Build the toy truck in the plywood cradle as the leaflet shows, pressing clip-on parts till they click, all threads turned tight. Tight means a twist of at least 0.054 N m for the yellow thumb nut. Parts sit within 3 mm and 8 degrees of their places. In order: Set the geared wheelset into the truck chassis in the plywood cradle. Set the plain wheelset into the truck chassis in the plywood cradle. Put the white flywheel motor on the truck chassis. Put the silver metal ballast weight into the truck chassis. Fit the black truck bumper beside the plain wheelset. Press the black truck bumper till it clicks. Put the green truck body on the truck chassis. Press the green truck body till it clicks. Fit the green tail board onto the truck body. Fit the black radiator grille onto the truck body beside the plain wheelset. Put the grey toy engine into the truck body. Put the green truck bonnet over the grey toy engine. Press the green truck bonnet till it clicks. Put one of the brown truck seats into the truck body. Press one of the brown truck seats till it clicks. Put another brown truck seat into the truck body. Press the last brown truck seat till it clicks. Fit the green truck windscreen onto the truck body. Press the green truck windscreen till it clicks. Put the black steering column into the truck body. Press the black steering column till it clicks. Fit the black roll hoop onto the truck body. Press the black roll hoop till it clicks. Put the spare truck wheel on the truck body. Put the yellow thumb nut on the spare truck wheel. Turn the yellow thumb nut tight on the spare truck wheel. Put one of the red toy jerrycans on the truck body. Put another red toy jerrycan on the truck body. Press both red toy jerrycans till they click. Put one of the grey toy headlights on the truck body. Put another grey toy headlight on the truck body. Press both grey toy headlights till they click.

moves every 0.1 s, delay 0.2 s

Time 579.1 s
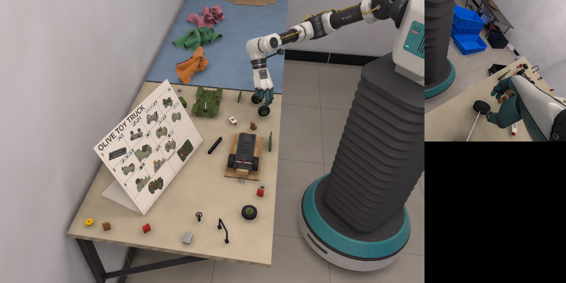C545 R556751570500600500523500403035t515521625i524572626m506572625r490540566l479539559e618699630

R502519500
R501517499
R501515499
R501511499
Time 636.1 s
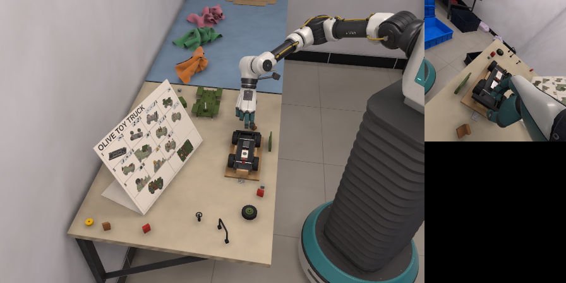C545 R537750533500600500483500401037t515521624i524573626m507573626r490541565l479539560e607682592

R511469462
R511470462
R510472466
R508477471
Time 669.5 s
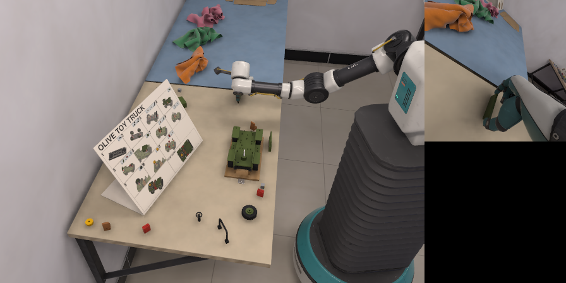C545 R532766601500600500526500597040t515507625i515581625m506543573r490540565l479539559e603723551

R501487499t501522498i502479497m500500497r500500497l501501497
R501476499t501521498m500500497
R502470499m500500497r500500497l500500498
R502472499t502521498m500500497r500501497l500500498
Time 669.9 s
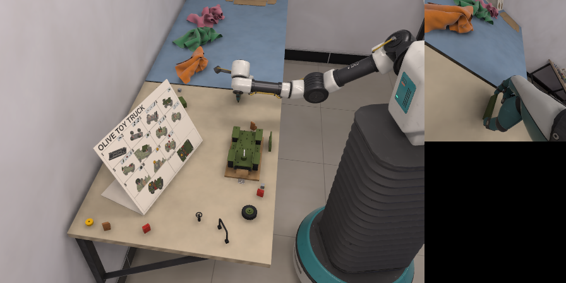C545 R532762601500600500526500597039t515508625i515580625m506543569r490540561l479540555e603723552

R501482500
Ri502479496m500500497r500501498l500501498
hold
R501498499
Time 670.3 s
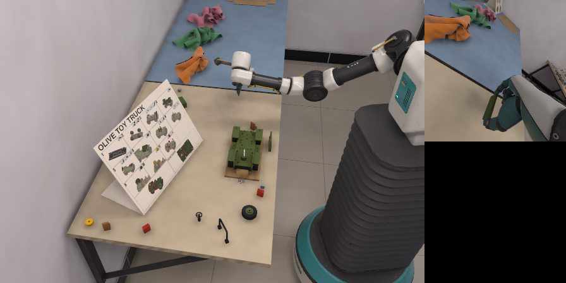C545 R532755601500600500526500597039t515508625i515580625m506543566r490541558l479540553e602722552

Rm500501498r499501499l500501499
hold
hold
R502497499t501521498m500501500r500502499
hold
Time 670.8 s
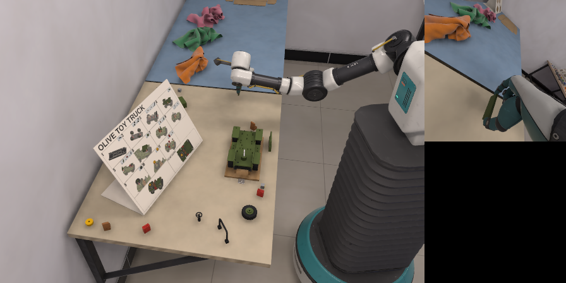C545 R532755601500600500526500597039t515508625i515580625m506544563r490542557l478542551e602722552

hold
hold
B500500503
B498499513
B496498527
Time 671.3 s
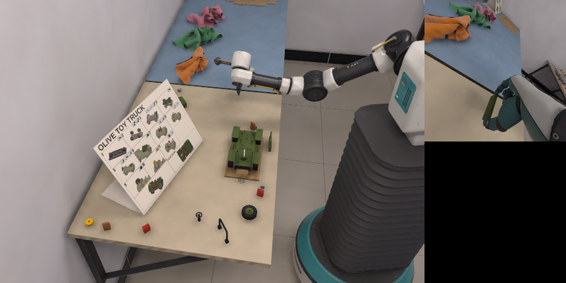C545 R532755601500600500526500597040t515508625i515580625m506545563r490543556l478542551e602722552

B495498541
B494497553
B492496563
B491495572
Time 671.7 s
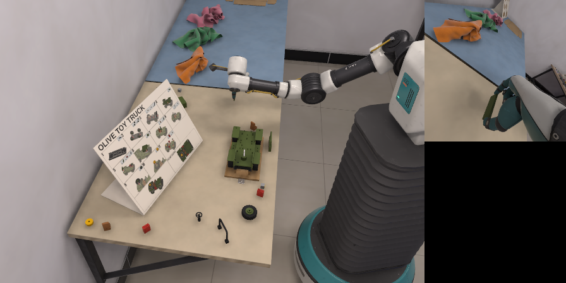C545 R523755586500600500515500599040t515508625i515580625m506545563r490543556l478542551e597722545

B491495574
B491495576
B491496575
B491496571
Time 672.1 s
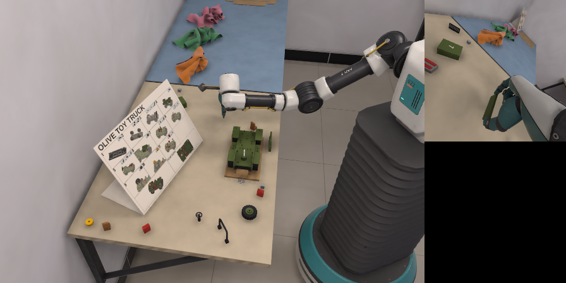C545 R508755554500600500494500600040t515508625i515580625m506545563r490543556l478542551e590722530

B492496563
B493496552
B495497540
B497499527
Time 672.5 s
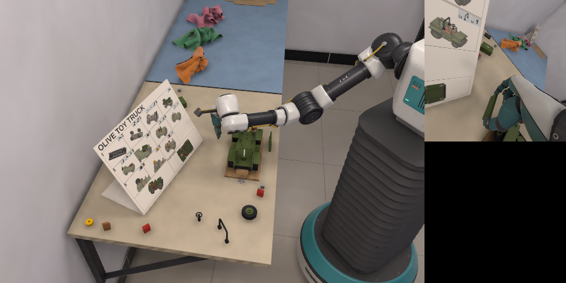C545 R503755527500600500477500597040t515508625i515580625m506545563r490543556l478542551e587722519

B499500512
hold
hold
hold
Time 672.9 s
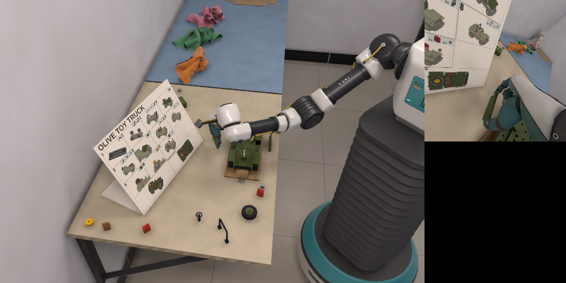C545 R501755516500600500470500596040t515508625i515580625m506545563r490543556l478542551e586722512

R502486500
R502473499
R502458498500499500500
R504452497500497500500
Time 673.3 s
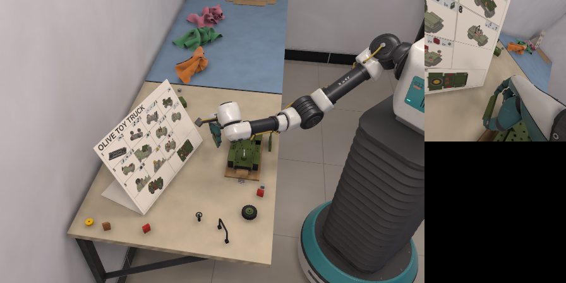C545 R501752516500600500471500596040t515508625i515580625m506545563r490543556l478542551e586722512

R508458491500491500500
R513470484500485500500
R517485480500481500500
R518493480500481500500
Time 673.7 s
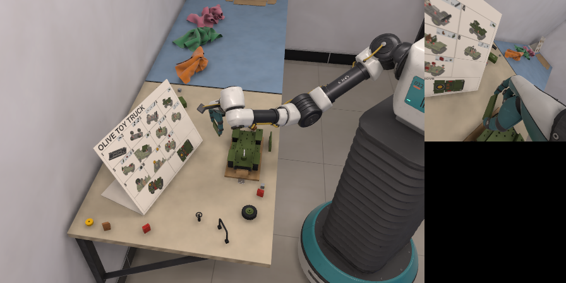C545 R503736514500600500463500593040t515508625i515580625m506545563r490543556l478542551e584719511

R518498480500480500500
R517498480500480500500
R517499479500480500500
R517499479500481499500
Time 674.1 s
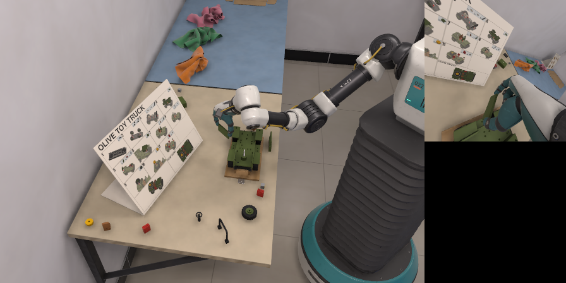C545 R509733506499600500439500579040t515508625i515580625m506545563r490543556l478542551e589725510

R517498479500481499500
R516498480500481500500
R516498480500481500500
R517499480500481500500
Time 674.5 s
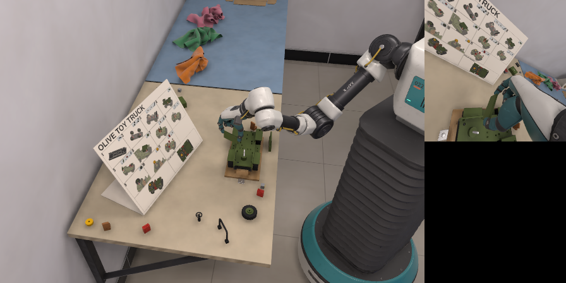C545 R516733496500600500418500557040t515508625i515580625m506545563r490543556l478542551e597731508

R517498480499480500500
R517500480500481500500
R515506481500483500500
R513515484500486500500
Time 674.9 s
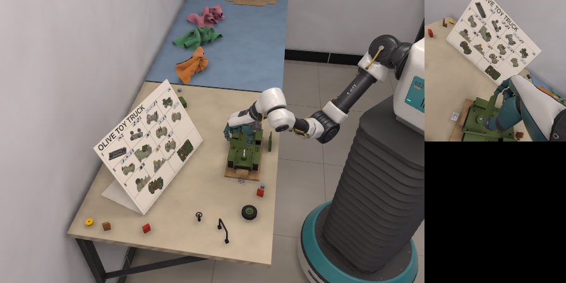C545 R522734489500600500407500536040t515508625i515580625m506545563r490543556l478542551e601734506

R509521491499491500500
R505523497
R502515500
R501505500500500500500
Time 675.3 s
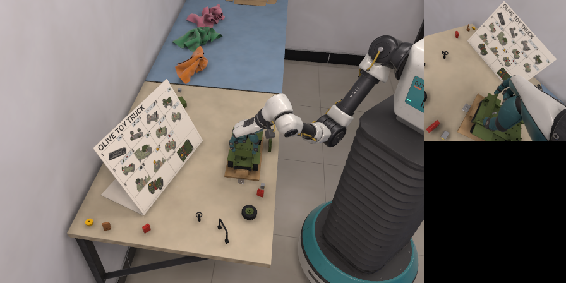C545 R526742483500600500402500519040t515508625i515580625m506545563r490543556l478542551e609739506

hold
hold
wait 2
R501498502497500500500
R501499503493500500500
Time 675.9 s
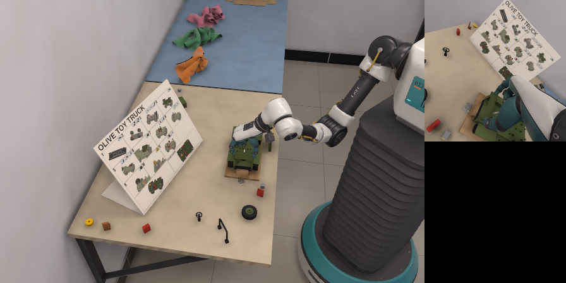C545 R526743483501600500402501519040t515508625i515580625m506545563r490543556l478542551e610740506

R501499504491500500500
R502499503490500500500
R502499504490500500500
R502500503490500500500
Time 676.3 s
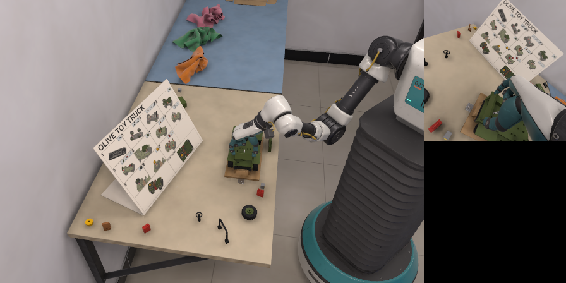C545 R526744484501600492402502519040t515508625i515580625m506545563r490543556l478542551e609741511

R501499504490501500500
R501499503490501500500
R501500504490500500500
R502500503490500500500
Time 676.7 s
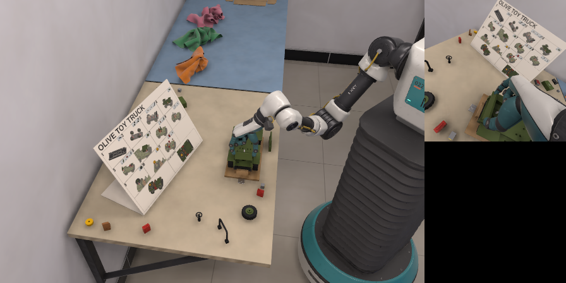C545 R526744485500597477402505520040t515508625i515580625m506545563r490543556l478542551e609742523

R502500504490501501500
R502500504490501501500
R501500503490501500500
R501500503491500500500
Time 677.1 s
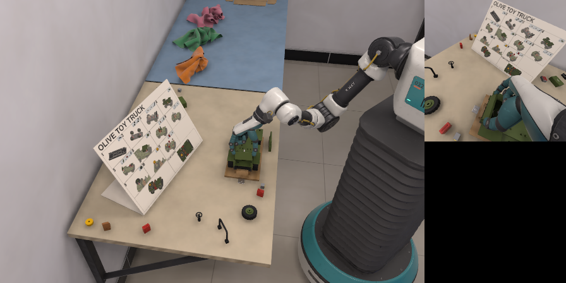C545 R526745486499593464402506519040t515508625i515580625m506545563r490543556l478542551e610743534

R501501502494500500500
R501502501
R500502500
R498500500t500521498
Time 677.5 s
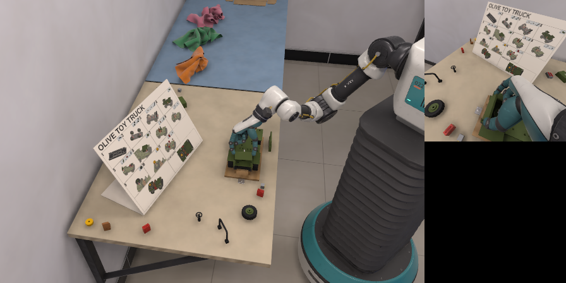C545 R526745487499589455402508519040t515508625i515580625m506545563r490543556l478542551e610742542

R499500500501500502500
R501499500501500504500
R503500500501500505500
R504501500501500505500
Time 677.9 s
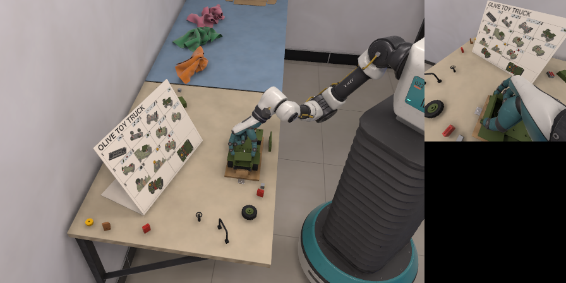C545 R525746487498589455402508519040t515507624i515579625m506545563r490543556l478542551e610742542

R504501501
R503500501501500502500
R501499498507500500500
R501498495513500498500
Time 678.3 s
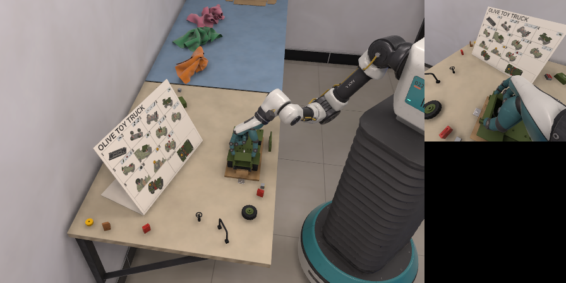C545 R526747487493589456402502519040t515507624i515579625m506545563r490543556l478542551e614743542

R500498492517500497500
R500499491518500497500
R500499492518500497500
R500499493517500498500
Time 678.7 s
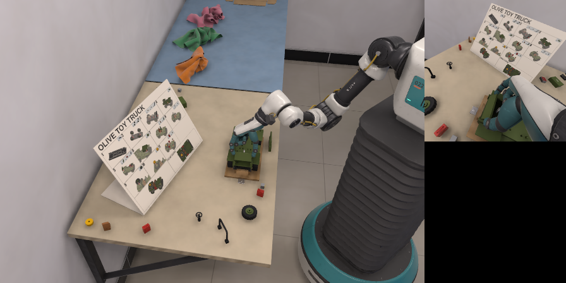C545 R526747487495596472402501519040t514507624i515579625m506545563r490543556l478542551e612744525

R501500493516500498500
R501501493513500498500
R501502495508500498500
hold
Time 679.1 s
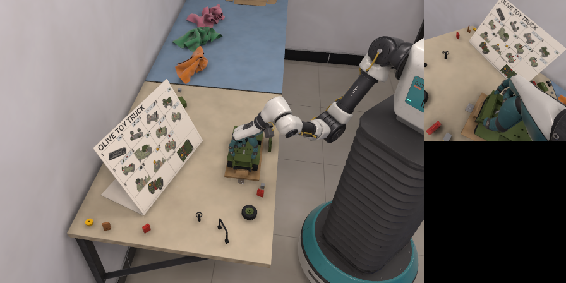C545 R525747485499600491402500520040t514507624i515579625m506545563r490543556l478542551e611742513

R501500500501500500500
hold
hold
hold
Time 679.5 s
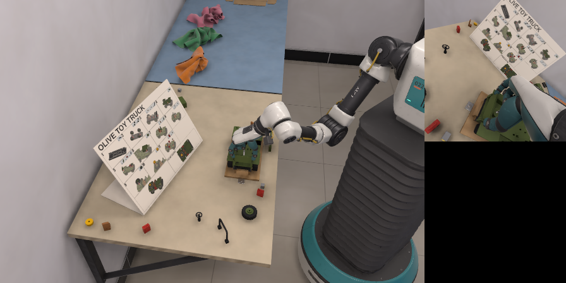C545 R525748484501600499402501520040t515507624i515579625m506545563r490543556l478542551e611741509

R500498499502500500500
R500498499503500499500
R500499499504500499500
R501499499504500499500
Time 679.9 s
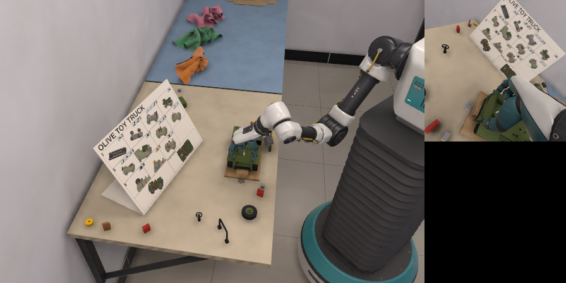C545 R525748484501600500402501520040t515507624i515579625m506545563r490543556l478542551e611741508

R501499499504500499500
R501499499503500499500
R501501499
R501503500
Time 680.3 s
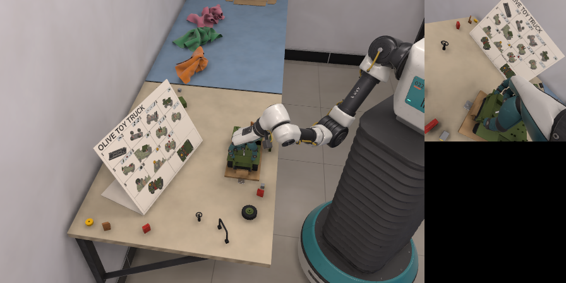C545 R525748484503600505402502520040t515507624i515579625m506545563r490543556l478542551e610740506

R501505500
R501505500
hold
hold
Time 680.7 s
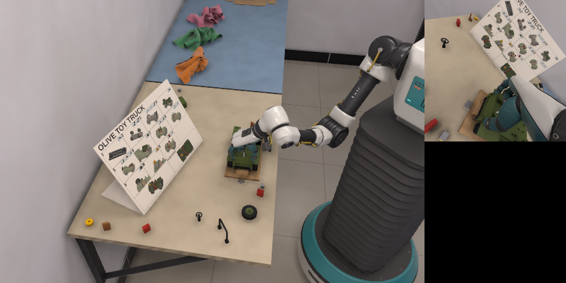C545 R525750484503600506402502520040t515507624i515579625m506545563r490543556l478542551e611740506

R501500500503500499500
R502500499505500499500
R501500498
hold
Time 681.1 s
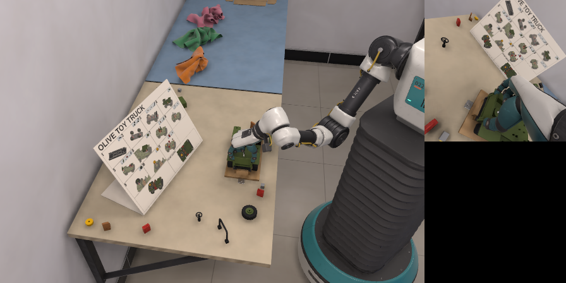C545 R525750484503600508402502520040t515507624i515579625m506545563r490543556l478542551e611740504

hold
R500500500
hold
R500500501
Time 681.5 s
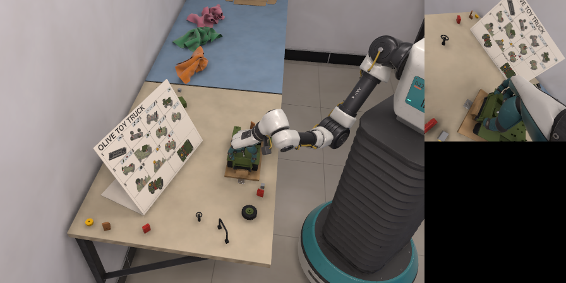C545 R525751483504599511402501520040t515507624i515579625m506545563r490543556l478542551e611739504

hold
R501500502
R502500501
hold
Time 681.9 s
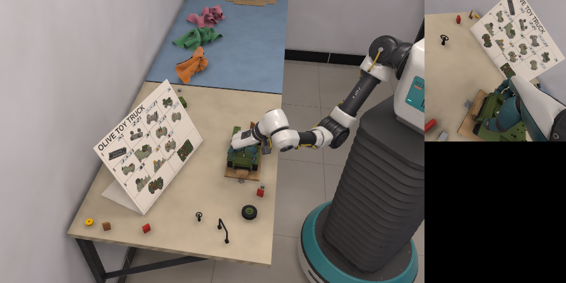C545 R525751484504599510402502520041t515506624i515578625m506545563r490543556l478542551e610739504

R502500500
hold
hold
R501500500
hold
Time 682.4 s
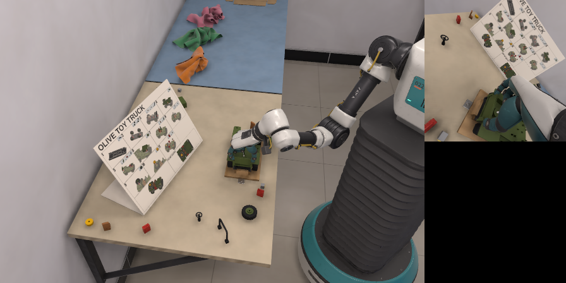C545 R525751484504599510402501520040t515506624i515579625m506545563r490543556l478542551e611739504

hold
R501495500
R501490500
R501490500t502523498i502481497
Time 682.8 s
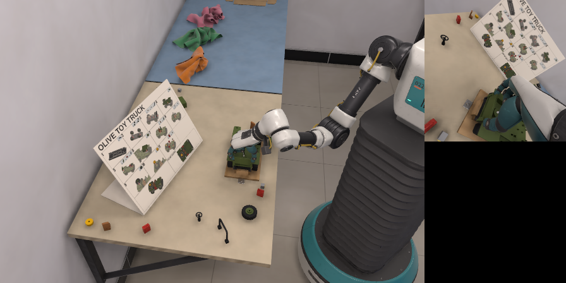C545 R525751484504599510402501520041t515506624i515579625m506545563r490543556l478542551e611739504

hold
hold
hold
hold
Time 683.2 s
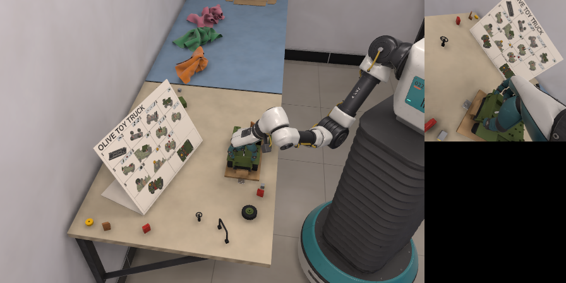C545 R525748484504599510402502520040t515507624i515579625m506545563r490543556l478542551e610739503

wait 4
R501498500499500500500
R501499500499501500500
R501503500499501501500
R501507500
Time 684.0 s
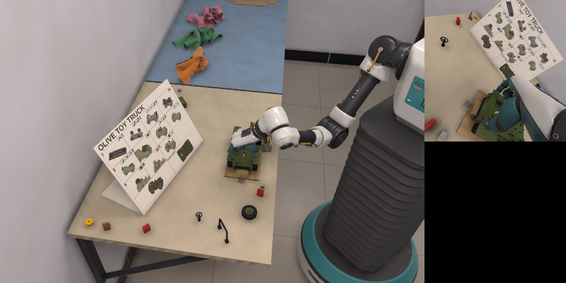C545 R525748484504599510402502521040t515507624i515579625m506545563r490543556l478542551e610739504

R502506500
hold
hold
Rt500511500i501490499
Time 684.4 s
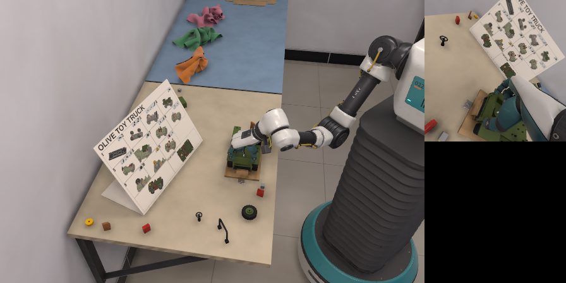C545 R525750484503600509402501521041t515506624i515579625m506545563r490543556l478542551e611740504

Rt500499500i500499500
R501499500t500498500i500502500
Rt500496500i500504500
Rt500493500i500513500m500499503r500499502l500499501
Ri500514500m500499506r500497503l500500503
Rt499500500i500509500m500498507r500499505l500499504
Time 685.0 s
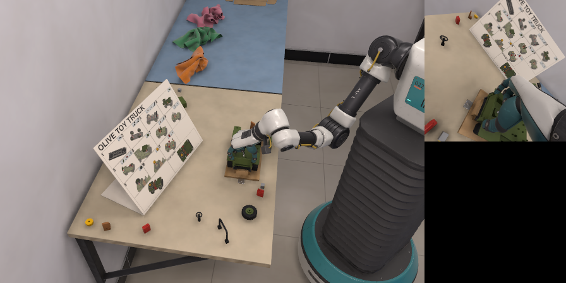C545 R525751484503600509402501521049t515501624i515585625m506545564r490543556l478542551e611740504

Rt500503500i500501500m500500506r500499503
R501494500i500498500m500500505r500500502l501498505
R501487500t500502500r500499505l501498503
R501481500m500500502l501499503
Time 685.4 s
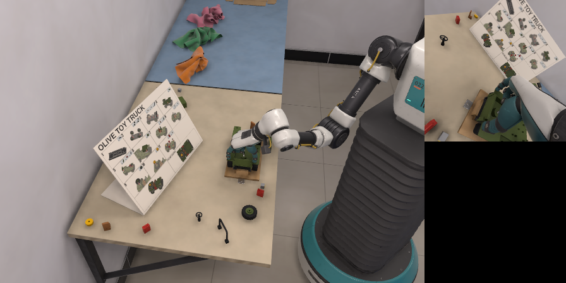C545 R525751484504600509402502521053t515501624i515593625m506544571r490541561l478540555e611740504

R501479499r500499503
R501483499r500500502l500500501
hold
R502497500
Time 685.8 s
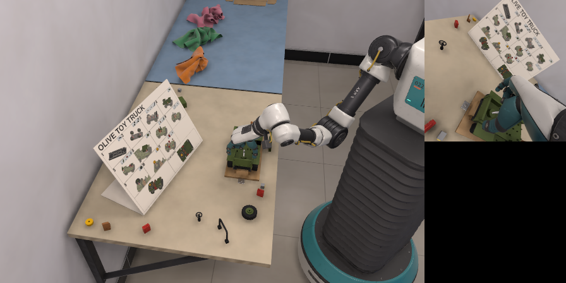C545 R525744484503600509402501521051t515502624i515592625m506544574r490540565l479539559e608738502

hold
hold
R500488503500499500500t500505500i500494500
R497480508
R491480522501496500500t500505500i500494500
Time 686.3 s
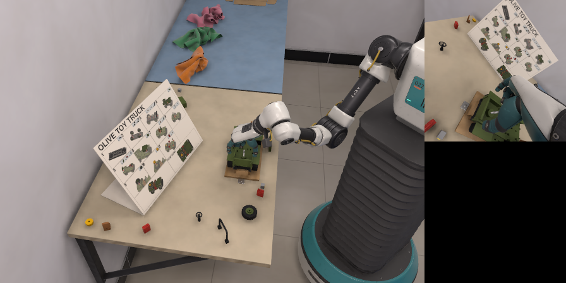C545 R525743484504600509402502521051t515502624i515592625m506544574r490540566l478539559e608737502

R486488535503494499500t500501500i500498500
R482494545503492500500t500506500i500493500m500500499r500500499
R481497548503492500500t500502500i500499500m500500501r500500499
R481498549503492500500t500507500i500493500m500500499
